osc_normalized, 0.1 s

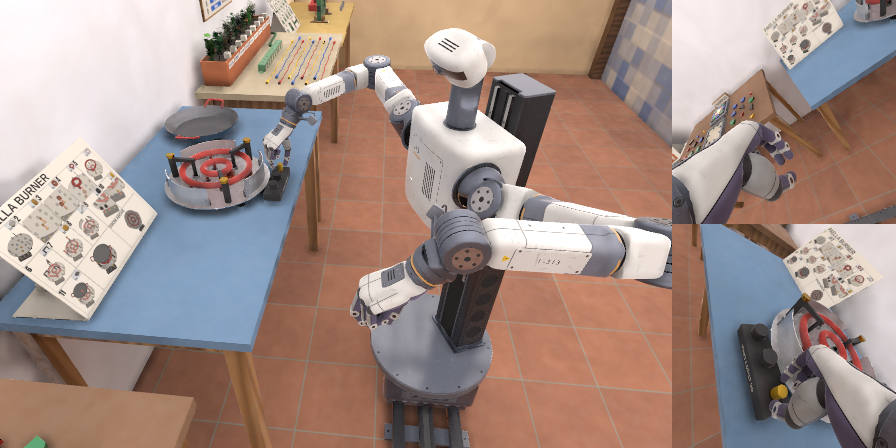R 442 -429 58, 0 0 -100, 93 37 0, 16, tips 15 25 124, 15 69 126, 7 43 73, -10 40 66, -21 39 59. L 420 410 223, 0 -1 -100, -94 33 -1, 16, tips 15 -31 124, 24 -62 125, 6 -62 125, -10 -40 66, -21 -39 59. Base. Camera 632 846 819, -23 -74 -63, -95 30 -1

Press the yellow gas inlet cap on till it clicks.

[-0.003, -0.001, 0.038, 0.000, 0.000, 0.000, 0.67, 0.000, 0.000, 0.000, 0.000, 0.000, 0.000, 0.000, 0.000, 0.000, 0.000, 0.000, 0.000, 0.000, 0.000, 0.000, 0.000, 0.000, 0.000, 0.000, 0.000, 0.000, 0.67, 0.000, 0.000, 0.000, 0.000, 0.000, 0.000, 0.000, 0.000, 0.000, 0.000, 0.000, 0.000, 0.000, 0.000, 0.000, 0.000, 0.000, 0.000]
